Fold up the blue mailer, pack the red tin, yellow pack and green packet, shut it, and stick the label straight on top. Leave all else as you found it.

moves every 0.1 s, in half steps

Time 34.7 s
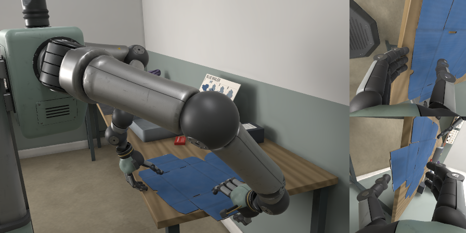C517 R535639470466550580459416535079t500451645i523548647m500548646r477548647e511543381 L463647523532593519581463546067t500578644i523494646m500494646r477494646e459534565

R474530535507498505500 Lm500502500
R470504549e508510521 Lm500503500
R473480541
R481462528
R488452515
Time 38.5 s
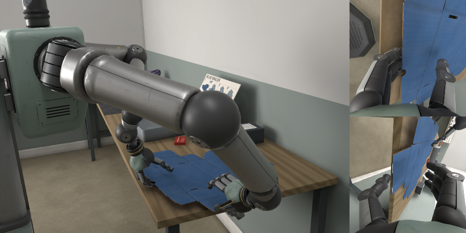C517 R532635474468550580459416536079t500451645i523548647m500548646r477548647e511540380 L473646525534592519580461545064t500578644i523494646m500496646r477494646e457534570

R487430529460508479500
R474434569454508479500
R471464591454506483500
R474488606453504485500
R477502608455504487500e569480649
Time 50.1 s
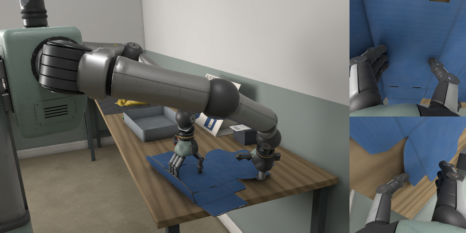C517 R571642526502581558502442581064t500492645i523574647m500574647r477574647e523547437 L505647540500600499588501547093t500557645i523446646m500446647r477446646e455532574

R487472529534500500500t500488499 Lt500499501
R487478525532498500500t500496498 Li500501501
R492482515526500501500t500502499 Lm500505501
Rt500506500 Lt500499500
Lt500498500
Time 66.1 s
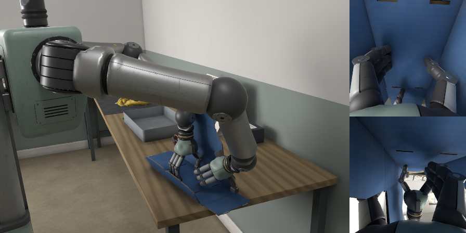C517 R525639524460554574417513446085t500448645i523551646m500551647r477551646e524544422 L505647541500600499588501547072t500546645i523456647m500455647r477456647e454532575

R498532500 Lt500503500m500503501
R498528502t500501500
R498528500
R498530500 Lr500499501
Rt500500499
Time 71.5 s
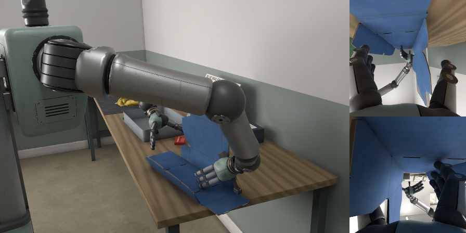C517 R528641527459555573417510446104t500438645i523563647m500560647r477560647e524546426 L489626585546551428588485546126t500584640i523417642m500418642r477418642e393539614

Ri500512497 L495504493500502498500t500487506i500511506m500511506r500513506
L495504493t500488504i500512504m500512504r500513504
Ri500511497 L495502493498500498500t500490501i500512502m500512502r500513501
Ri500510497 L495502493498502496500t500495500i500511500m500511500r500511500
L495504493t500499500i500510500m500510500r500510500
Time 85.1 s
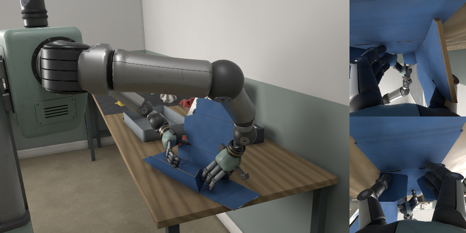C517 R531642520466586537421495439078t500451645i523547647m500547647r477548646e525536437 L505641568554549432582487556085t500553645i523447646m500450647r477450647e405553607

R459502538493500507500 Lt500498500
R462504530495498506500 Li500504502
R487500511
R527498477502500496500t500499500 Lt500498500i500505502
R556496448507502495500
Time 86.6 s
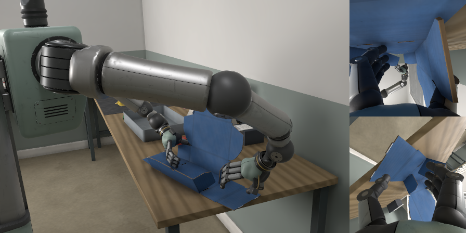C517 R545634491458573553415448503079t500451645i523547647m500547647r477548646e524539412 L505641568554550432582487556085t500553645i523448646m500450647r477450647e405553607

R498482466481560546500
R496480467481560546500
R498480466481560546500 Lt500498500i500508502
R499484476486546537500
R499494490 Li500508502
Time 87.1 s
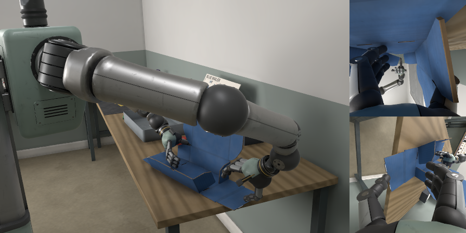C517 R544629483460567563452426548079t500451645i523547647m500547647r477548646e519543397 L505641568554550432582487556085t500553645i523448646m500450647r477450647e406553607

R500498502498504504500 Li500508502
hold
R500500502500500500500
R500502500 Lt500498500i500509503
R497510512487500492500t500504500i500497500m500497500r500496500
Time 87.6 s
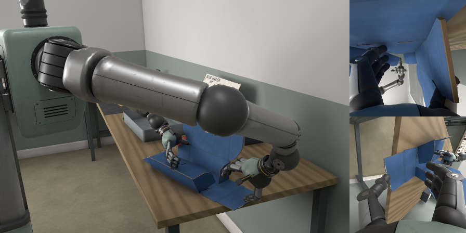C517 R544629483460568562452427549079t500451645i523547647m500547647r477548646e519543397 L505641568554550432582487556085t500553645i523448646m500450647r477450647e406553607

R488524535464502480500t500505500i500496500m500495500r500495500
R482532552447502470500i500496500r500495500 Li500509502
R482534554441502467500i500495500m500495500r500495500e528480586
R479534556443502467500t500502500i500495500m500495500r500495500e526484610
R471534561449502470500t500504500i500495500m500495500r500495500e518492627
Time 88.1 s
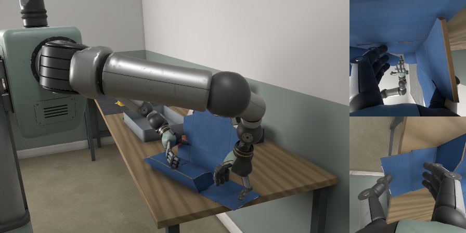C517 R540639496484596523440472575067t500455645i523541647m500540647r477540646e524539414 L505641568554550432582487555085t500553645i523449647m500450647r477450647e406553607

R462530564459502473500t500505500i500496500
R459522560472502481500t500505500
R455516557483500488500t500504500i500497500m500497500r500497500
R456512551491500493500t500510499i500494499m500494499r500494500
R458508546494500495500t500501500i500500499m500500499r500500501
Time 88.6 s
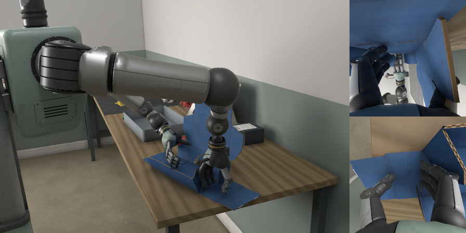C517 R528644510497600503438496578054t500463645i523534646m500535646r477535647e524541441 L505641568554550432582487555085t500553645i523449647m500450647r477450647e406553607

R459504540i500502500m500502500r500501500
R464502534i500505500r500503500
R467500526i500505500
R491500505i500504500
R529500473 Li500510502
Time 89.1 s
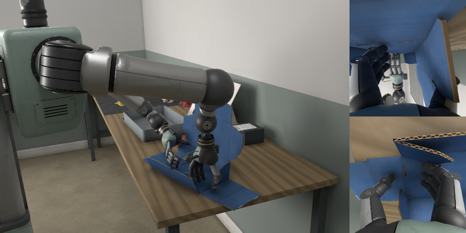C517 R522644516498600503438497578059t500461645i523539646m500538647r477538647e522543448 L505641568554549432582487555085t500553645i523449647m500450647r477450647e406553607

R556494448504500502500i500502501 Lt500498501i500510501
R566488433511500509500e518482417
R567480425522498517500i500500501
R564474419534498522500i500498500
R553474422543498529500
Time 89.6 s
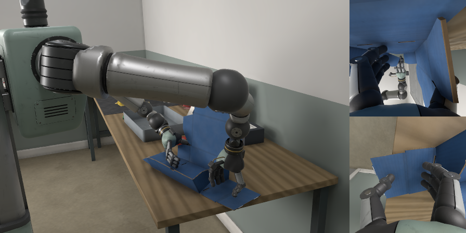C517 R539639497485596522439473575059t500461645i523539647m500538647r477538647e525540423 L505641567554549432582487556085t500553645i523449646m500450647r477450647e405553607

R541474428554498534500
R532476435560498535500
R532478435562496535500
R526482451549496528500i500499500 Lt500498500
R514490480525500513500
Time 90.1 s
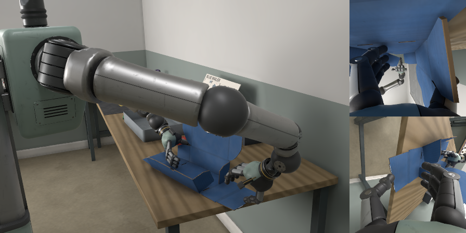C517 R546632482460567562452427548059t500461645i523538647m500538647r477538647e520544400 L505641567554550432582487556085t500553645i523449646m500450647r477450647e405553607

hold
Lt500498500i500510503
R500502502
R502520498507498507500
R505552494524496519500e505540557
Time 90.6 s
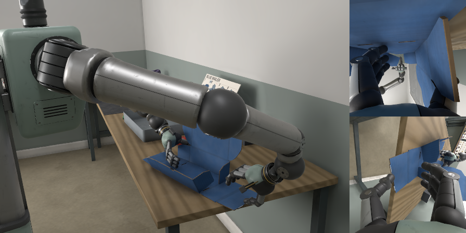C517 R546635482457562566455422544059t500461645i523538647m500538647r477538647e520545401 L505641567554550432582487556085t500552645i523449647m500450647r477450647e406553607

R502568498529496524500e503560579
R493560511520498516500e494560568 Li500509502
R479542528511500509500e489546541
R469514539
R470486537502500500500 Lt500499500
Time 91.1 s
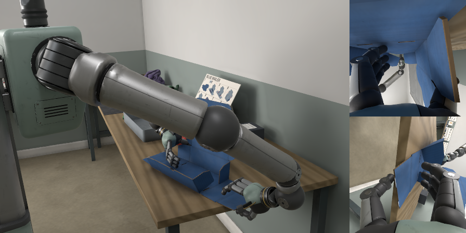C517 R542645488449547572464412531059t500461645i523538647m500538647r477538647e519558414 L505641568554550432582487555085t500552645i523449647m500450647r477450647e406553607

R481460524
R490442519498500500500
R491428525494500497500
R484424536493500495500
R479426546494500495500
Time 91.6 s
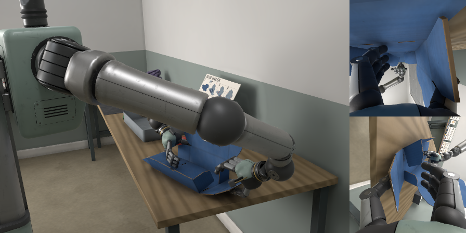C517 R537628495451551571461414535061t500460645i523538647m500538647r477538647e519550403 L505641568554550432582487555085t500553645i523449647m500450647r477450647e406553607

R473432555494500495500
R469444563494502495500 Li500510501
R468452569494502495500t500502500
R465462573496500498500
R461470578496500498500
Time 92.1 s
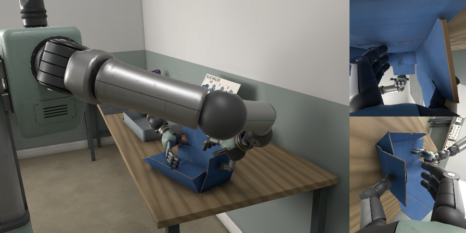C517 R529614512454556568458418539060t500460645i523538647m500538647r477538647e520547403 L505641567554550432582487556085t500553645i523449646m500450647r477450647e406553607

R457484578
R469486557498500498500
R502480504498500498500t500502500
R527470459496500498500
R535470440494500497500
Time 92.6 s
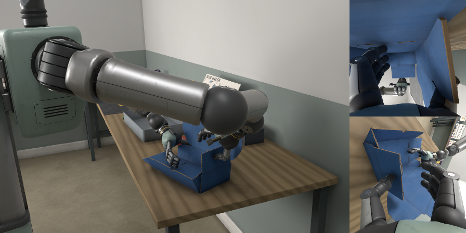C517 R527608515455560567456421542059t500461645i523538647m500538647r477538647e521545405 L505641567554550432582487556085t500553645i523449646m500450647r477450647e405553607

R527472445495494487500 Lt500498500i500510502
R503484460494476469500
R483492472491460455500
R474492477492456449500
R472494479492454447500
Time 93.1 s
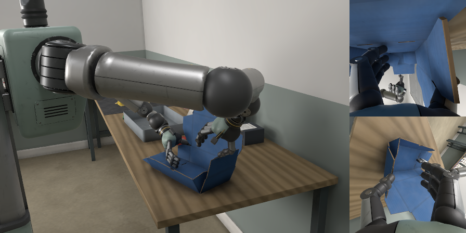C517 R525605505464578551421445528059t500461645i523538647m500538647r477538647e522535401 L505641567554549432582487556085t500552645i523449646m500450647r477450647e405553607

R470498482490454448500t500501500e507460511 Li500510503
R465502492490450450500t500499500e515462530
R459510507487448456500e514466550
R455520525484448462500e521470581
R450528547482446468500
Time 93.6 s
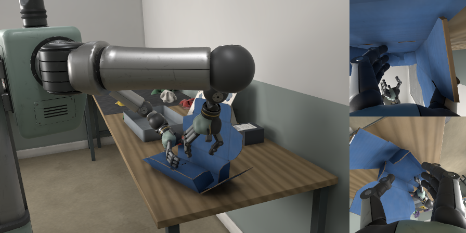C517 R515608506481594528402484488059t500461645i523538647m500538647r477538647e525525411 L505641568554550432582487555085t500552645i523449647m500450647r477450647e406553607

R445534558479446471500
R445534562479446475500 Li500509502
R445536560479448475500e482470657
R445536560479448475500e467462661 Lt500498501
R454528551482456480500e460470634
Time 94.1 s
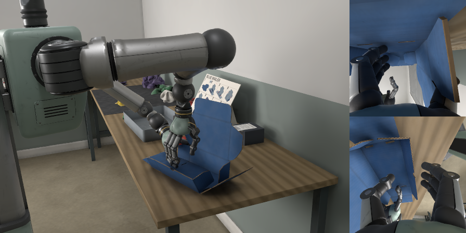C517 R500618521497600502418499443059t500461645i523538647m500538647r477538647e523519451 L505641568554549432582487555085t500553645i523449647m500450647r477450647e406553607

R473516527491476489500e476484570
hold
Li500510501
hold
hold
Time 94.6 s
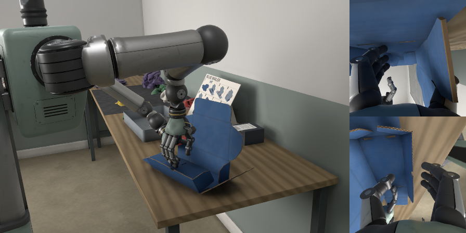C517 R498619523500600500422500438059t500461645i523538647m500538647r477538647e520517460 L505641568554550432582487556085t500552645i523449646m500450647r477450647e406553607

R500530502
R500560500
R502574498 Lt500498500
R504570500
R511560507
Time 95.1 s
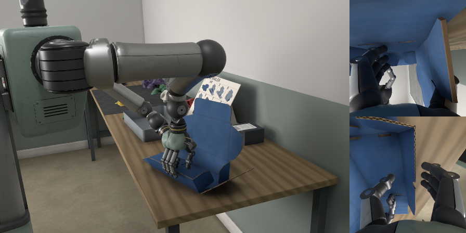C517 R498634524500600500422500438059t500461645i523538647m500538647r477538647e519526463 L505641568554549432582487556085t500552645i523449646m500450647r477450647e406553607

R522548515
R531532524
R537522526
R530524522
R520532514 Lt500499500
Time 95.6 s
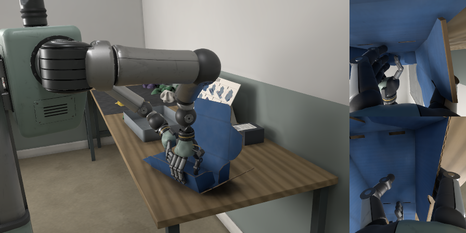C517 R506643529500600500422500438060t500461645i523538647m500538647r477538647e517532467 L505641568554549432582487556085t500552645i523449646m500450647r477450647e406553607

R511532507m500499500
R506526503r500499500 Li500509502
R504524500
R502524500
R500524498
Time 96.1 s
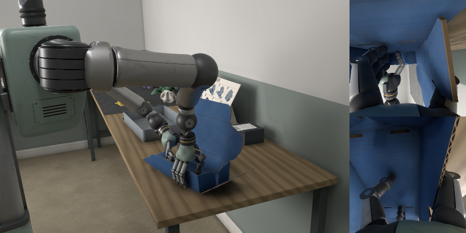C517 R507647530501600501421502438059t500462644i523538647m500538647r477538647e515536469 L505641567554549432582487556086t500553645i523450646m500450647r477450647e406553607

R500524498m500498500 Lt500498500
Rt500498501i500498500r500499500
hold
Rt500497502 L494532501505498494500t500500499i500506502m500498500r500498500
Rm500498500 L487514509498504498500t500504500i500502503m500494500r500494500
Rt500496502r500498500 L478494518488512499500t500509500i500496502m500491500r500491500
Ri500497500 L471472523482516502500t500511500i500488501m500489500r500489500
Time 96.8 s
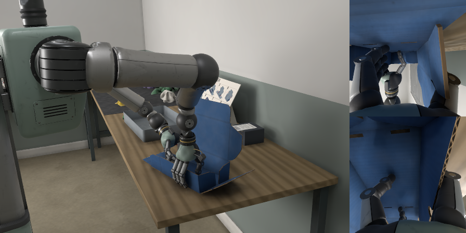C517 R507647531501600502421502438058t500463644i523539646m500539646r477539646e515535468 L503641569550547428585491553094t500557645i523451649m500445647r477445647e406553606

Rm500497500 L474454519479516504500t500518498i500483498m500489499r500489499
Rt500494502i500496500m500496500 L481452510477510503500t500515499i500483498m500489500r500488500
Rt500493502r500496500 L486458502475504505500t500514498i500484498m500489500
Ri500495500m500496500 L490464497475502507500t500507499i500486497m500490499r500489498
Rt500492502m500495500 L493466495477498509500t500506498i500488496m500489496r500489496
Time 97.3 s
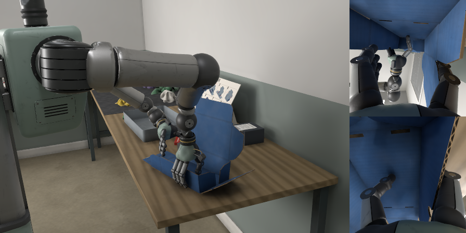C517 R507647530502600502421502438058t500463644i523539646m500539646r477539646e516535468 L497629572542533415589506546126t500578642i523427647m500427646r477429647e405552607

Rr500496500 L495470491479496508500t500506497i500489494m500489494r500487494
Rt500492502 L493476491481494506500t500506496i500488492m500487492r500487492
Rt500492502i500495500r500496500 L495486489490494503500t500511493i500488492m500488492r500488492
Rt500492502 L495496489496496500500t500513490i500487492m500487492r500488492
Rt500491502 L497498490t500516487i500487492m500487492r500487492
